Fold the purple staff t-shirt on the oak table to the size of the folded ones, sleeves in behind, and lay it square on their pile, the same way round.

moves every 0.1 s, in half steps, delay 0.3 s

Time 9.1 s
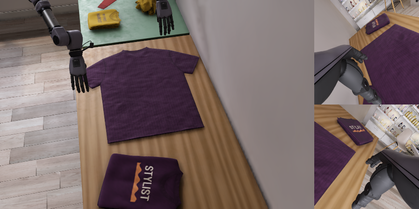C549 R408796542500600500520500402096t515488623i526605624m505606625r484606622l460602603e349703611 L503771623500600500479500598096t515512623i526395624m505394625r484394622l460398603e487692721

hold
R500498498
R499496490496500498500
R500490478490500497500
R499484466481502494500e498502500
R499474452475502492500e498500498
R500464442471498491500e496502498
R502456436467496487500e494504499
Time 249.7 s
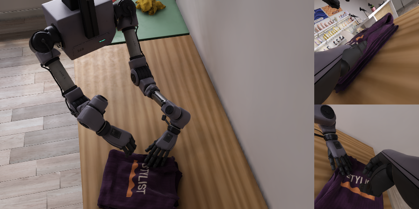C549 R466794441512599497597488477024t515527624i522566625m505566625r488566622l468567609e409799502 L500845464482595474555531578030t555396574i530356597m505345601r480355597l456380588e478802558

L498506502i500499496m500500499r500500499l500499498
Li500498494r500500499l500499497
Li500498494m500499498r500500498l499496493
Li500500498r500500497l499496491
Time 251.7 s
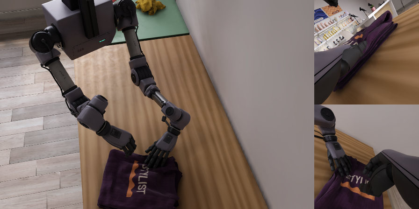C549 R466794441512599497597488477024t515527624i522566625m505566625r487566622l468567609e409799502 L500847464482595474555531578029t555396574i530358599m505347602r480355597l456378585e478802558

L500488500i500498496
L498478500i500498495l500500499
L498468498502500500500i500497494
L500460498i500497495m500500499
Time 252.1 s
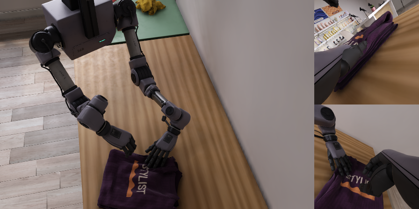C549 R466794441512599497597488477024t515527624i522566625m505566625r488566622l468567609e409799502 L500846464482595474555531578029t555396574i530359600m505346602r480355597l456378586e478802558

L502456498i500499500
L500456498i500501502m500500499
L500458498i500502503
L500468500502500500500
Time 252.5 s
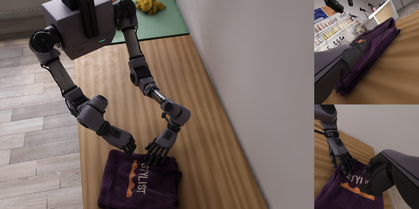C549 R466794441512599497597488477024t515527624i522566625m505566625r488566622l468567609e409799502 L500838464482595475555531578030t555396574i531355594m505347602r480355597l456378585e477801557

L500476500
L498486498
L500494498
hold
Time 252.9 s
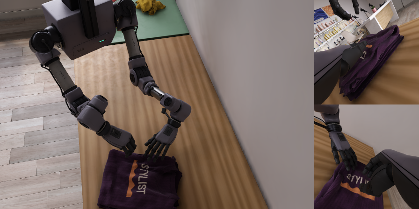C549 R466794441512599497597488477024t515527624i522566625m505566625r488566622l468567609e409799502 L500830464482595476555530578029t555396574i530357597m505347602r480355597l456378585e476800556

hold
R500500502t500499500i500501500m500501500r500502500l500501500 L500492502
R498500504t500495500i500505500m500505500r500505500l499505500 L500484504500498498500
R497500506500502500500t500492500i501508500m500508500r499508500l498508500 L503476508502498498500
R495500509t500490500i501510500m500511500r499510500l498510500 L503470510504498498500
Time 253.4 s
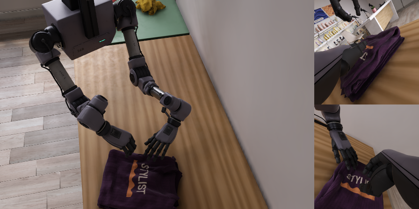C549 R466794441512599497597488477024t515527624i522566625m505566625r487566622l468567609e409799502 L500829463482595476555530578029t555396574i530357597m505347602r480355597l456378585e476800556

R495500511500502500500t500489500i501511500m500511500r499511500l498508500 L505462512504496498500
R495500511t500489500i501511500m500511500r499511500l498508500 L505458512504494498500
R495500513500502500500t500488500i501511500m500511500r499511500l498508501 L505454514506494497500
R495500513t500488500i501511500m500511500r499511500l498509500 L505450514506496497500
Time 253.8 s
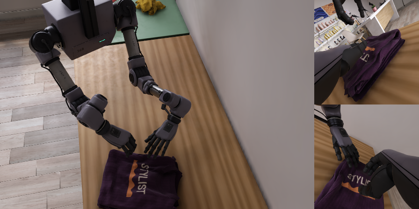C549 R465794443512599497596488476043t515518624i523576625m505576625r487576622l466577609e410800503 L501824465484596477554528580029t555396574i530357597m505347602r480355597l456378585e475800555

R493500513500502500500t500488500i501511500m500511500r499511500l498508498 L505448514506496495500
R493500513t500489500i501510500m500511500r499511500l498510496 L505450514506494495500
R493500513500502500500t500489500i501507501m500511500r499511500l498510496 L505452514504494498500
R495502511t500490499i501508500m500511500r499510500l498510496 L505456512504496498500
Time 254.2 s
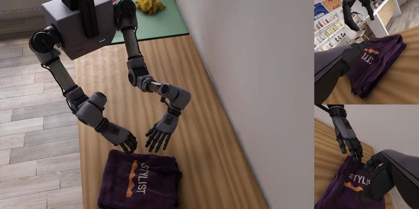C549 R464794446512599496596487475071t515504624i524590625m505590625r485590622l463588609e410802506 L502813468487597480551524583029t555396574i530357597m505347602r480355597l456378585e475799554

R497500510500502500500t500493499l499506497 L505462512504496498500
R497500508i501505499r500504500l499503498 L503466510504496500500
R497500506500502500500 L503474508504498500500
R496500504 L502482504
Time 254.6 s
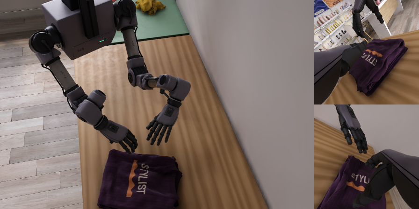C549 R462794448512599496596487474096t515490624i526602626m505604626r484604622l461600605e410803508 L503803471491598482548520585029t555396574i530357597m505347602r480355597l456378585e475796552

L502490502
R500500502
L500500500500498500500
R500500500
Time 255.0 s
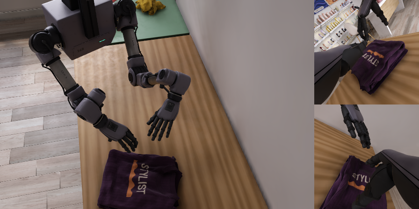C549 R462794449512599496595487473096t515488623i526604625m505606625r484607622l461599605e410804509 L504798473491598484547518586029t555396574i530357597m505347602r480355597l456378585e476795551

hold
hold
B494500500
B483500500
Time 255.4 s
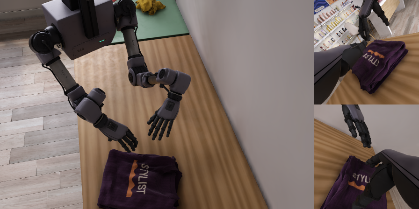C549 R462794450512599496595487473096t515488623i526604625m505606625r484607622l461599605e410804509 L504798473491598484546518587029t555396574i530357597m505347602r480355597l456378585e475795551

B470500500
B458500500
B449500500
B442500500
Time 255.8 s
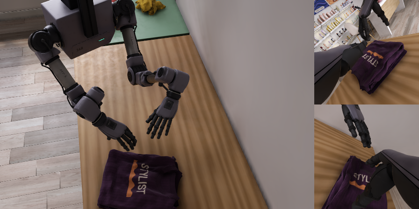C549 R458793454512599496595487473096t515488623i526604625m505606625r484607622l461599605e406804515 L500797478491598484546518587029t555396574i530357597m505347602r480355597l456378585e471795556

B438500499
B436500499
B436500500
B438500500
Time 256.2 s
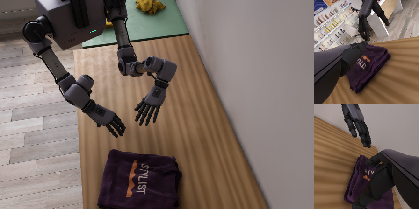C549 R443794474512599496595487473096t515488623i526604625m505606625r484607622l461599605e392804534 L485798498491598484546518587029t555396574i530357597m505347602r480355597l456378585e457795575

B445500500
L502498498 B452500500
B461500500
B473500500
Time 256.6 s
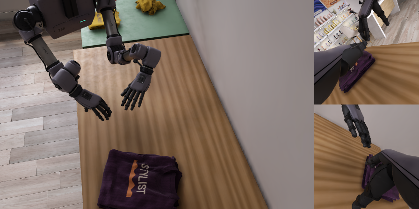C549 R425794498512599496595487473096t515488623i526604625m505606625r484607622l461599605e376804556 L468798521491598484546518587029t555396574i530357597m505347602r480355597l456378585e441795597

B485500500
hold
hold
hold
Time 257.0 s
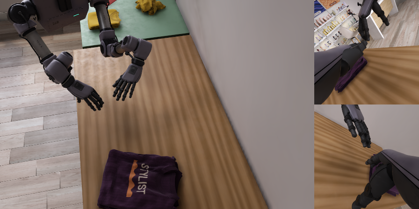C549 R419794507512599496595487472096t515488623i526604625m505606625r484607622l461599605e368804566 L461798530491598484546518587029t555396574i530357597m505347602r480355597l456378585e433795607

hold
hold
hold
hold
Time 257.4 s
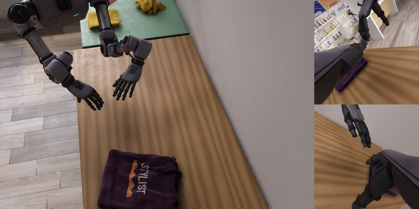C549 R419794506512599496595487473096t515488623i526604625m505606625r484607622l461599605e368804566 L462798529491598484547518587029t555396574i530357597m505347602r480355597l456378585e433795607

hold
hold
hold
hold
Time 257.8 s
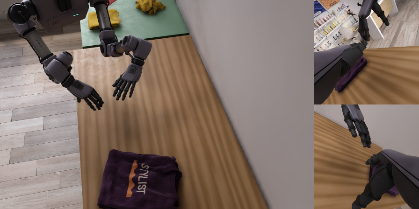C549 R419794506512599496595487473096t515488623i526604625m505606625r484607622l461599605e368804566 L462798529491598484547518587029t555396574i530357597m505347602r480355597l456378585e433795607

hold
hold
hold
hold
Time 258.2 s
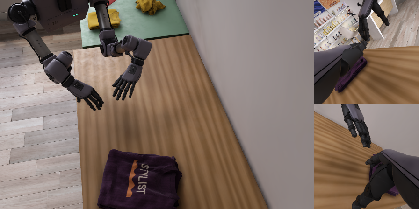C549 R419794506512599496595487473096t515488623i526604625m505606625r484607622l461599605e368804566 L462798529491598484546518587029t555396574i530357597m505347602r480355597l456378585e433795607

hold
hold
hold
hold
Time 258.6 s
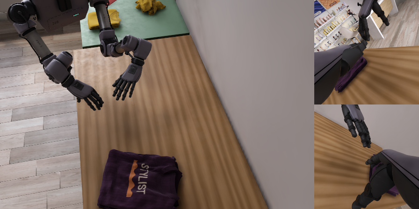C549 R419794506512599496595487473096t515488623i526604625m505606625r484607622l461599605e368804566 L462798529491598484546518587029t555396574i530357597m505347602r480355597l456378585e433795607

done
